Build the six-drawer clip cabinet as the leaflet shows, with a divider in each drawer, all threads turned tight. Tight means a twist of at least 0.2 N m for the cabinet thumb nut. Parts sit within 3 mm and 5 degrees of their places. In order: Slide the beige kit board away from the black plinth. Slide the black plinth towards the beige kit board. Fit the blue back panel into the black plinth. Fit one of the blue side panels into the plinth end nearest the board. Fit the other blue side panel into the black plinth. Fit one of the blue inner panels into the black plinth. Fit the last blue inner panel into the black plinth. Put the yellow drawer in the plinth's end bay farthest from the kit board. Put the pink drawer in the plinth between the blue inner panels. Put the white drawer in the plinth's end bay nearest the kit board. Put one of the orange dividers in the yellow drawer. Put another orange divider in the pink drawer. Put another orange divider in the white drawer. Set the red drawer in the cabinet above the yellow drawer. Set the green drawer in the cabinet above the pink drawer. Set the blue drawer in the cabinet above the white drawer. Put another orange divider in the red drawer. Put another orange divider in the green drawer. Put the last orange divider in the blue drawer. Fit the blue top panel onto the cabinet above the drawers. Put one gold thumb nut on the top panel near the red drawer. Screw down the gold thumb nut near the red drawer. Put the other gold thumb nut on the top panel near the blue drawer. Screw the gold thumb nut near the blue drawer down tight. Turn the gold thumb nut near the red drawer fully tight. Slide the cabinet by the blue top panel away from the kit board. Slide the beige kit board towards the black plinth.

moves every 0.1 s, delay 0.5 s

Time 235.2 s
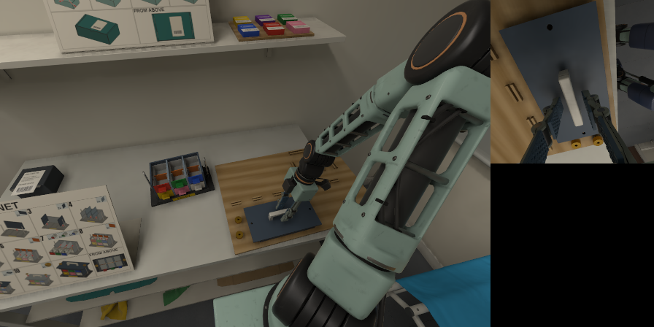C547 R533671349477597493526499403038e563525314 E488547

hold
hold
R500500500
hold
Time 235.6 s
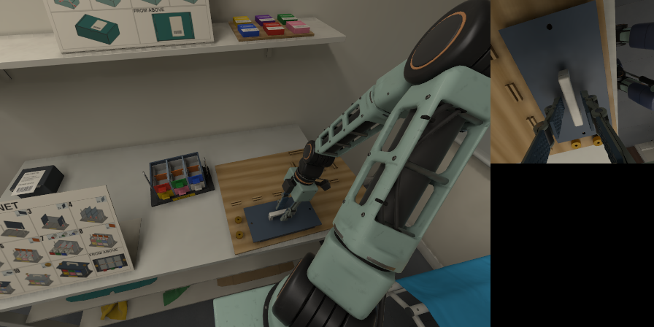C547 R532671349477597493526499403016e563525314 E488547

hold
R500490500
R499479501501499500500
R495473505503491499500
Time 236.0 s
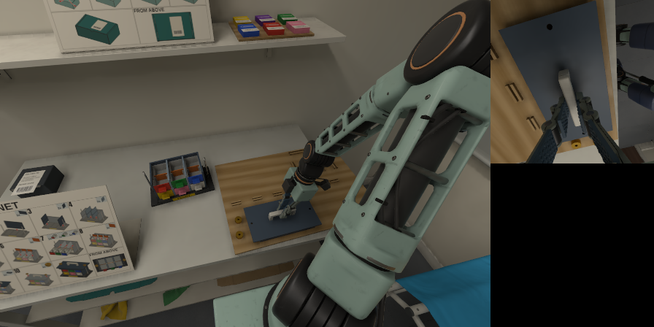C547 R532671349477597493526499403015e563525314 E488547

R490472510505482499500
R487478516506474498500
R485485518507470497500
R483489519507468497500
R482489519507468497500e495501505
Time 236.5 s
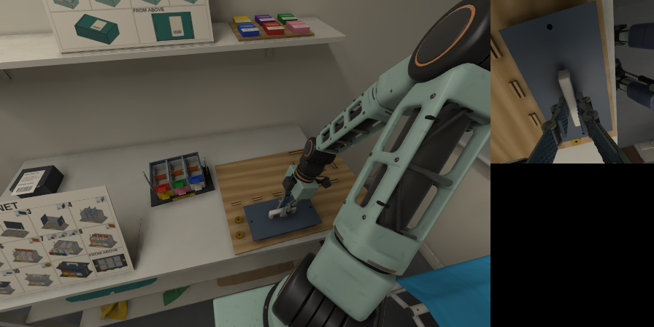C547 R531664350477597494531501405015e560521309 E488547

R482488519507468497500
R483488519506468497500
R483488518505468497500
R483489519505468497500
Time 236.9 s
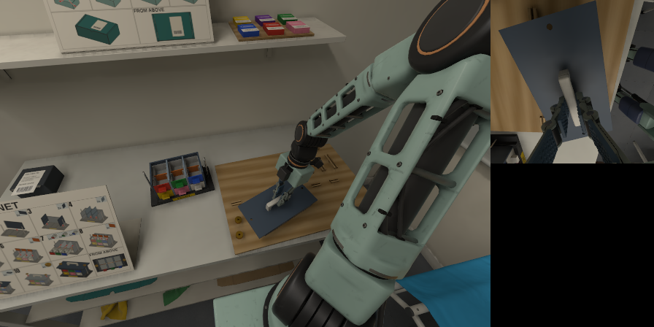C547 R526657356483598495563507423015e555518309 E488547

R482489519504468496500
R483488519503468496500
R482488519503468496500e497508512
R483488519503468496500e498509513
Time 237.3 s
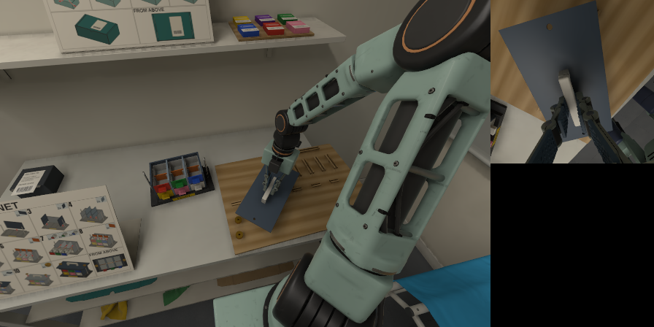C547 R519652364490599497592508463015e553519312 E488547

R483489519502468495500e495509513
R483488519501468495500e493509514
R482488519501468495500e493510514
R483488518501468495500
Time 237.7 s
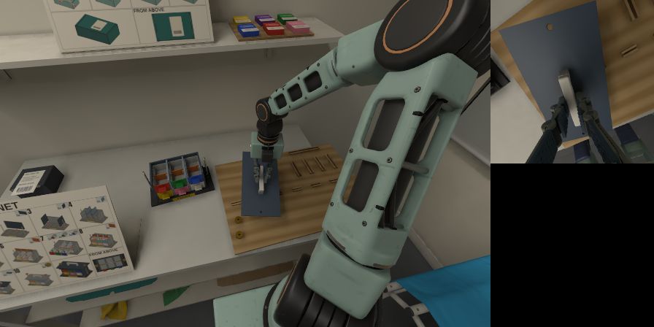C547 R510647373498600499598502518015e551522317 E488547

R483488518500467495500
R483488518499468495500
R483489519498468494500
R483489519498468494500
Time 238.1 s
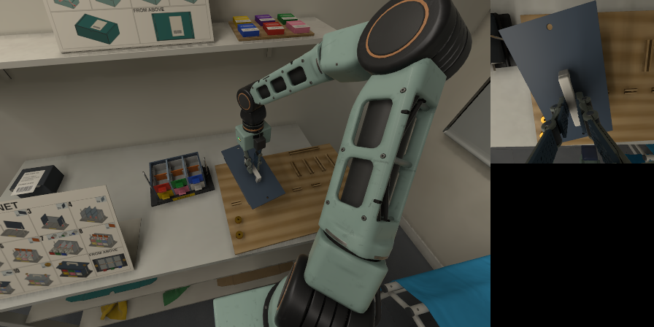C547 R504642381504600501582496557015e548526323 E488547

R482488519498468494500e487514516
R483488518497469494500e487515516
R483489518497469494500
R484490516497472494500
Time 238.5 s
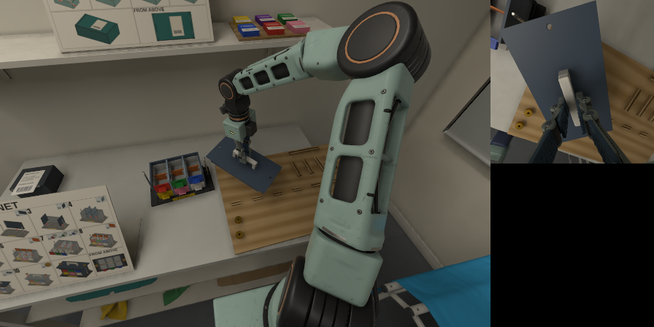C547 R496638389511599504545492589015e544531330 E488547

R488491512497479495500
R492494509498486497500
R497497505499492499500
hold
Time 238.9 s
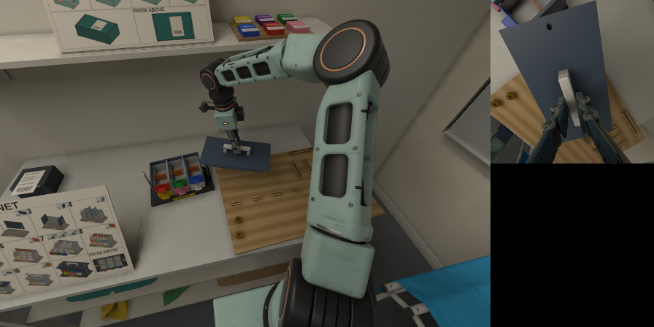C547 R489633397518598506497495600015e537538337 E488547

hold
hold
B500503500
B500507500
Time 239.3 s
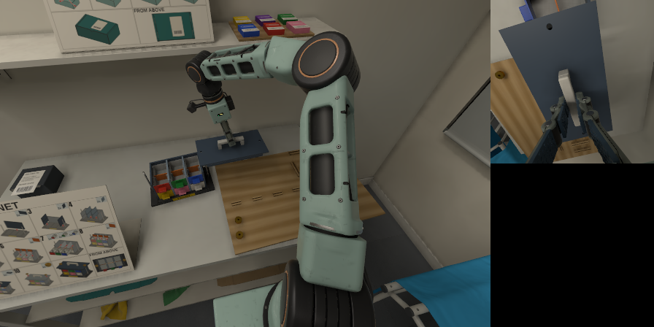C547 R484630402522597508468500595015e533541339 E488547

B500512500
B500517500
B500522500
B500526500
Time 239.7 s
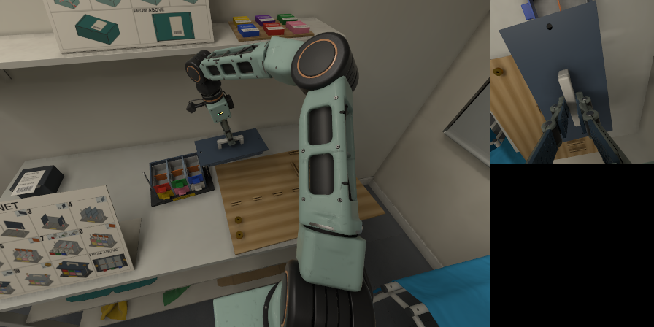C547 R484630402522597508467500595015e532541339 E488547

B500529500
B499532500
B499534499
B500536499
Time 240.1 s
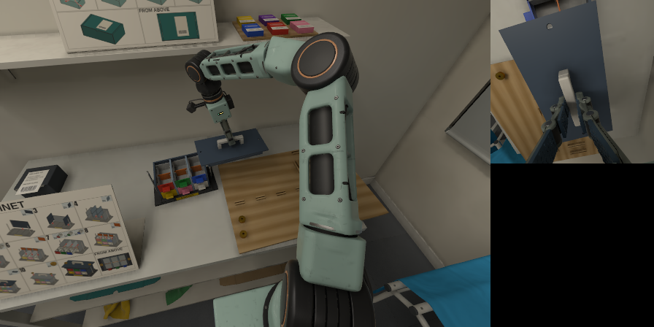C547 R484630402522597508467500595015e533541339 E488547

B500537500
B500537500
B500537500
B500536500
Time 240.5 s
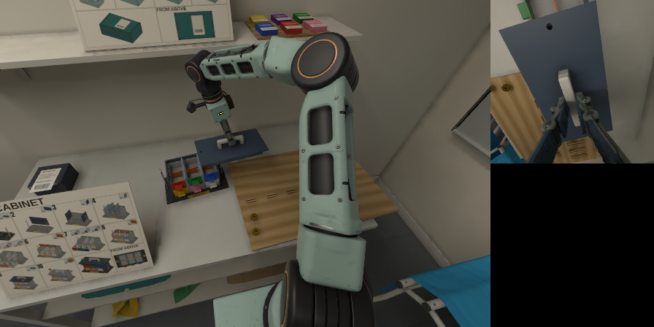C547 R484630402522597508467500595015e533541339 E488547

B499533500
B499530500
B500527500
B500524500
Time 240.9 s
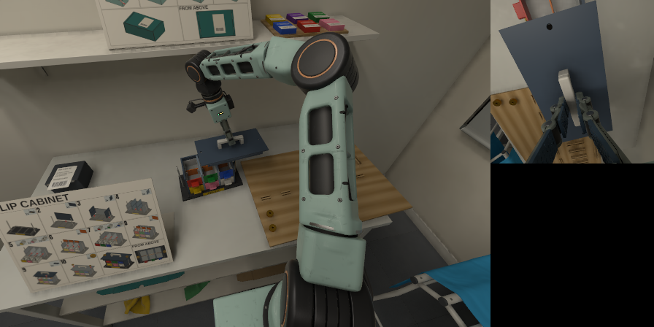C547 R484630402522597508467500595015e533541339 E488547

B500520500
B500515500
B500510500
B500505500
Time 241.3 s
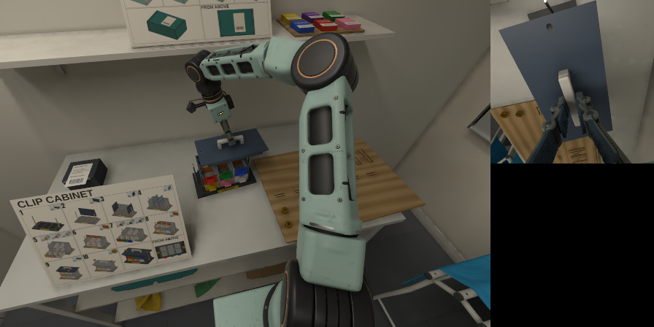C547 R484630402522597508467500595015e531541339 E488547

hold
hold
hold
hold
